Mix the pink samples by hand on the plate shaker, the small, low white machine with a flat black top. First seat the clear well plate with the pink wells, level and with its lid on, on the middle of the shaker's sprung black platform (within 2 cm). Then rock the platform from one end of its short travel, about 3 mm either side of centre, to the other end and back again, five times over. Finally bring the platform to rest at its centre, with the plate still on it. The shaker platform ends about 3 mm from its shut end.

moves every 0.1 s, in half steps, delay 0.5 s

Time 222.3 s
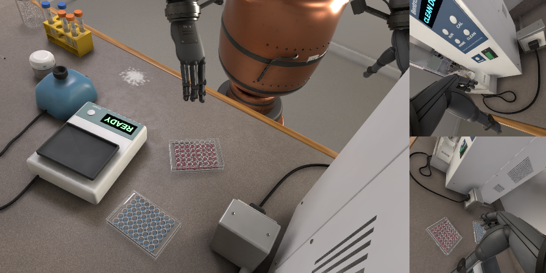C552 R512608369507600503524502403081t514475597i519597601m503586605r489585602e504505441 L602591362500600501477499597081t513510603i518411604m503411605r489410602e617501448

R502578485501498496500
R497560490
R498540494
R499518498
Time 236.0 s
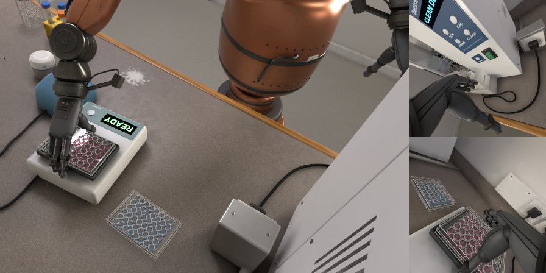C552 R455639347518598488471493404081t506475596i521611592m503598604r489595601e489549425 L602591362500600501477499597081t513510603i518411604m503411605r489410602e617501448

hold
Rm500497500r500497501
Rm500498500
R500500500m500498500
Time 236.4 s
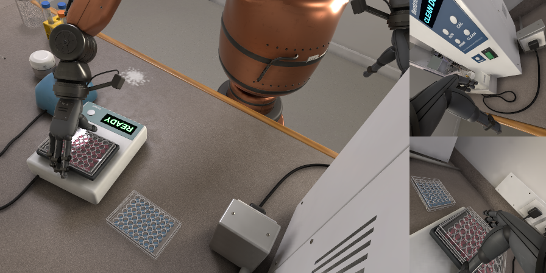C552 R455639347517598488471493404081t509475596i520610593m503593606r489592602e489549425 L602591362500600501477499597081t513510603i518411604m503411605r489410602e617501448

Rm500498500
Rm500498500
Rt499501500m500497500
hold
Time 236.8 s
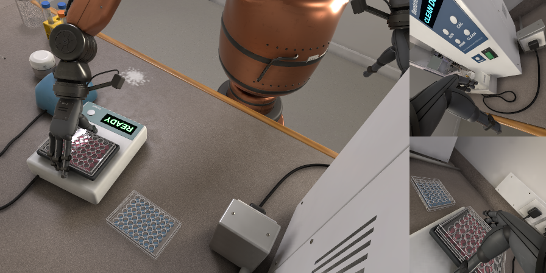C552 R455639347518598488471493404081t509477597i520609593m503588606r489588603e489549425 L602591362500600501477499597081t513510603i518411604m503411605r489410602e617501448

Rt498501500
R504498499
R510498497
R509500496
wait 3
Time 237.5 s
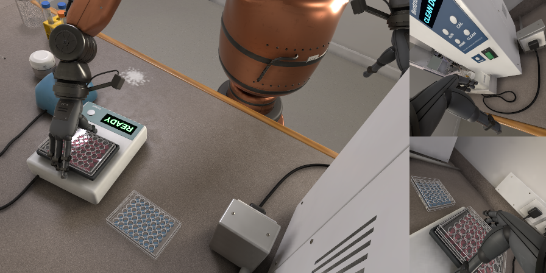C552 R455639347517598488471493404081t509478597i520610593m503587606r489587603e489549425 L602591362500600501477499597081t513510603i518411604m503411605r489410602e617501448

hold
R491498504
R482498509
R486500508
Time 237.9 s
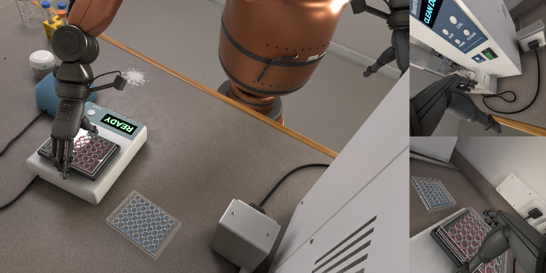C552 R456639347517598488471493405081t507478597i520610593m502587606r489587603e490549425 L602591362500600501477499597081t513510603i518411604m503411605r489410602e617501448

hold
hold
hold
hold
R509498496
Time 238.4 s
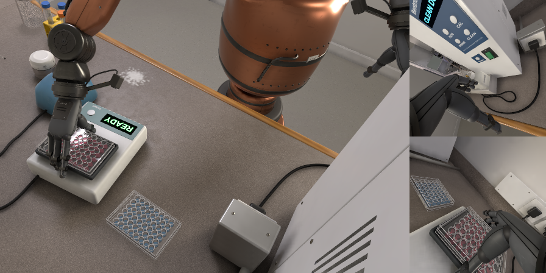C552 R454639348518598488471493404081t509478597i520610593m503587606r489587603e489550425 L602591362500600501477499597081t513510603i518411604m503411605r489410602e617501448

R518498491
R517498493
R506500498
R493500504
R482498509
R486500508
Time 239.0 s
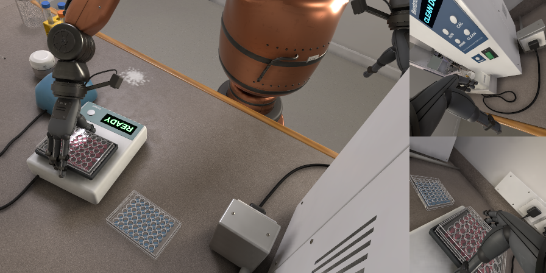C552 R455639347517598488471493404081t508478597i520610592m503587606r489587603e489549425 L602591362500600501477499597081t513510603i518411604m503411605r489410602e617501448

R495500503
R509498496
R518498491
R515500494
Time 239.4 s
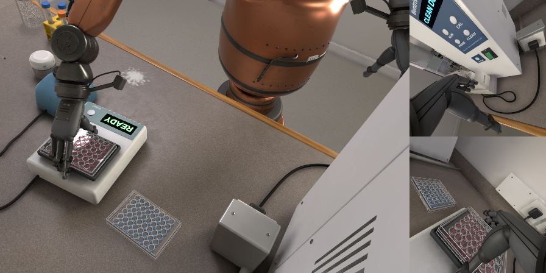C552 R455639347518598488471493404081t508478597i520610592m503587606r489587603e489549425 L602591362500600501477499597081t513510603i518411604m503411605r489410602e617501448

R506500498
R493498504
R482498509
R486500508
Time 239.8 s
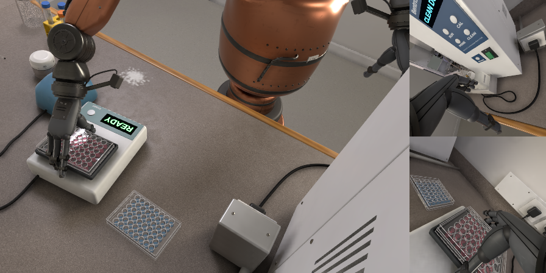C552 R455639347518598488471493404081t508478597i520610592m503587606r489587603e489549425 L602591362500600501477499597081t513510603i518411604m503411605r489410602e617501448

R495500503
R507500496
R518500491
R517498493
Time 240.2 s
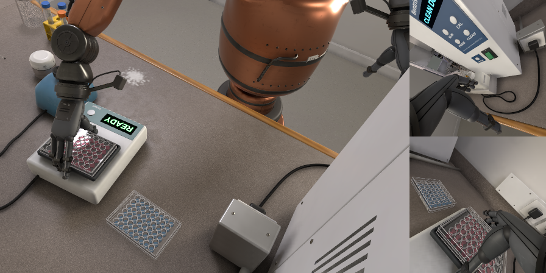C552 R455639347518598488471493404081t508478597i520610592m503587606r489587603e489549425 L602591362500600501477499597081t513510603i518411604m503411605r489410602e617501448

R506498498
R493500504
R482500509
R484500508
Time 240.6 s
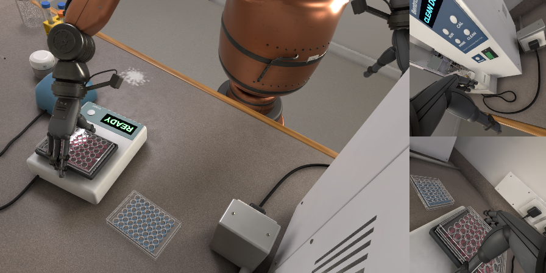C552 R455639347518598488471493404081t508478597i520610592m503587606r489587603e489549425 L602591362500600501477499597081t513510603i518411604m503411605r489410602e617501448

R495500503
R509498496
R518498491
R515500494
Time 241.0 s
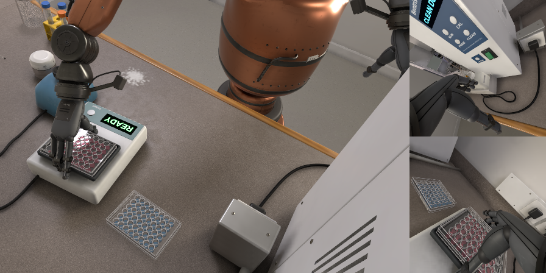C552 R455639347518598488471493404081t508478597i520610592m503587606r489587603e489549425 L602591362500600501477499597081t513510603i518411604m503411605r489410602e617501448

R506500498
R493500504
R482500509
R484500508
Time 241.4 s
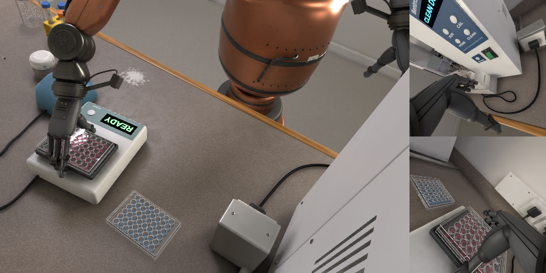C552 R455639347518598488471493404081t508478597i520610592m503587606r489587603e489549425 L602591362500600501477499597081t513510603i518411604m503411605r489410602e617501448

R495498503
R507498496
R518500491
R517500493i500502498
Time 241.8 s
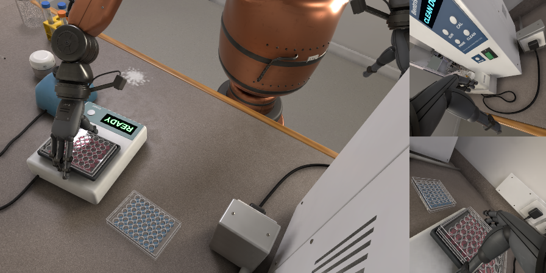C552 R455639347518598488471493404081t508478597i520610592m503587606r489587603e489549425 L602591362500600501477499597081t513510603i518411604m503411605r489410602e617501448

hold
R498500501t501500500
R491498504i500502498
hold
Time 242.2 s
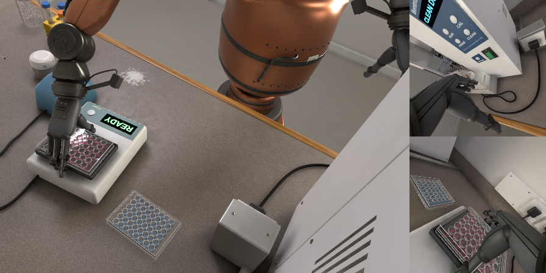C552 R455639347518598488471493404081t508478597i520610592m503587606r489587603e489549425 L602591362500600501477499597081t513510603i518411604m503411605r489410602e617501448

Ri500502498
hold
hold
hold
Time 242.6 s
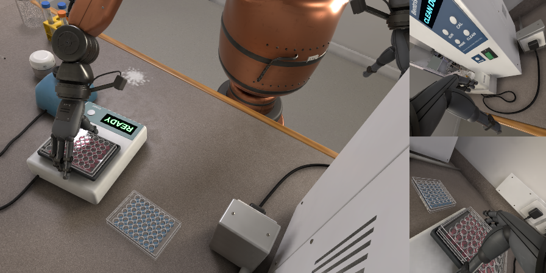C552 R456639347518598488471493404081t508478597i520609593m503587606r489587603e489549425 L602591362500600501477499597081t513510603i518411604m503411605r489410602e617501448

hold
R498500501
hold
R499500502
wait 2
Rt502501501i500502498m500505499r500505498
Rt502502502
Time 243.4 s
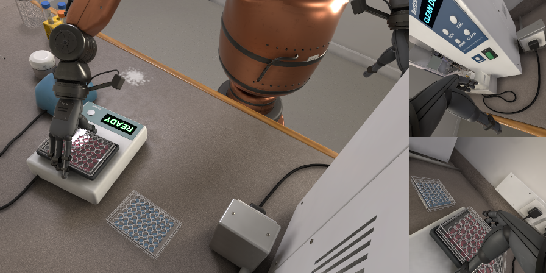C552 R455639347518598488471493404081t509478597i520608594m503587606r489587603e489549425 L602591362500600501477499597081t513510603i518411604m503411605r489410602e617501448

Rt503502502m500506499r500505498
Rt505501501i501502499m500505499r500504499
R499500498t506500500
Rt506500500m500503500
Rt505500500i500502499
Rt504500500i500501499
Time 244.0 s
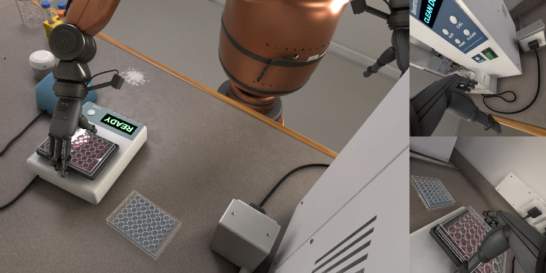C552 R455639348518598488471493404081t511479598i520608594m503591605r489592601e489549426 L602591362500600501477499597081t513510603i518411604m503411605r489410602e617501448

Rt504500500m500502500
Ri500502498
Rt499500501i500502499m500501500
Rt496501501
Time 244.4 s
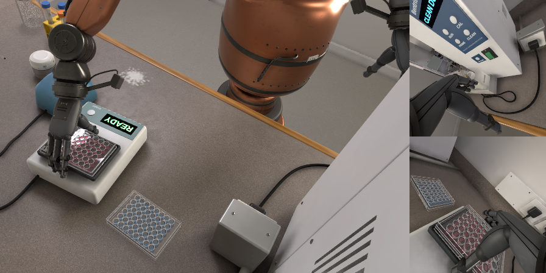C552 R454639348518598488471493404081t516479599i521609593m503596605r489595601e489549425 L602591362500600501477499597081t513510603i518411604m503411605r489410602e617501448

R500496500t495500500
R500480500t494499499
R500462500
R503440505i500499501
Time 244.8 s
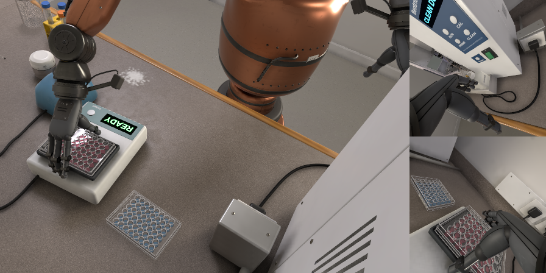C552 R455639347518598488471493404081t520479599i520609593m503598605r489595601e489549425 L602591362500600501477499597081t513510603i518411604m503411605r489410602e617501448

R511424511e517430508
R521424523m500500499
R530434535i500501499
R530454535
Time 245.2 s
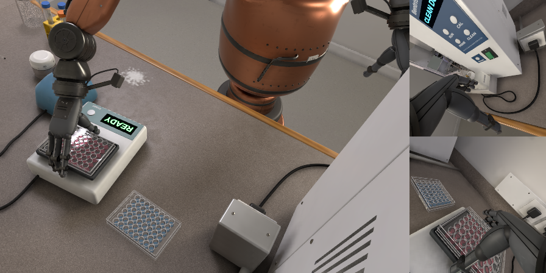C552 R455637347518598488471493404081t516480599i521610592m503598605r489595601e489548426 L602591362500600501477499597081t513510603i518411604m503411605r489410602e617501448

R524470529
R515484517
hold
hold
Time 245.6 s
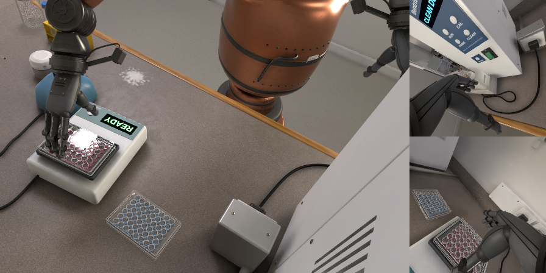C552 R458621351517598487471493404081t514479599i521609593m503597604r489595601e492529431 L602591362500600501477499597081t513510603i518411604m503411605r489410602e617501448

hold
hold
hold
hold
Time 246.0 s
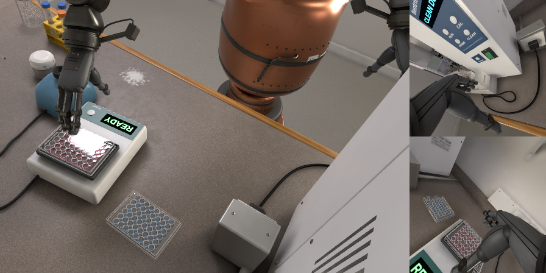C552 R462615356517598487471493405081t513479599i520609593m503598604r489595601e493523434 L602591362500600501477499597081t513510603i518411604m503411605r489410602e617501448

hold
hold
hold
hold
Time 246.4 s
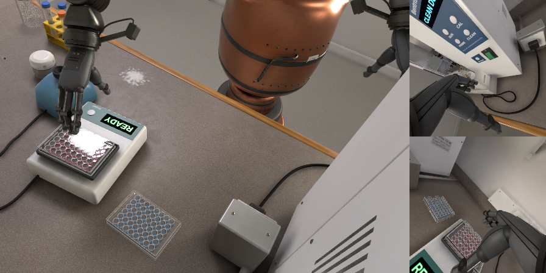C552 R462615356517598488471493404081t513479599i520609593m503598604r489595601e493523434 L602591362500600501477499597081t513510603i518411604m503411605r489410602e617501448

hold
hold
hold
hold
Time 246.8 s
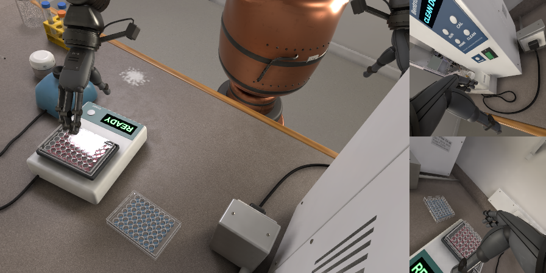C552 R462615356518598488471493404081t513479599i521609593m503598604r489595601e493523434 L602591362500600501477499597081t513510603i518411604m503411605r489410602e617501448

hold
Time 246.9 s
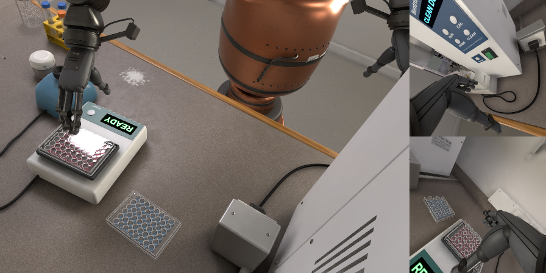C552 R462615356518598488471493404081t513479599i521609593m503598604r489595601e493523434 L602591362500600501477499597081t513510603i518411604m503411605r489410602e617501448

hold
hold
Ri500502498
hold
hold
Ri500502498
Ri500502498
hold
Ri500502498
hold
Ri500502498
hold
Ri500502498
hold
Ri500502498
hold
Ri500502498
done
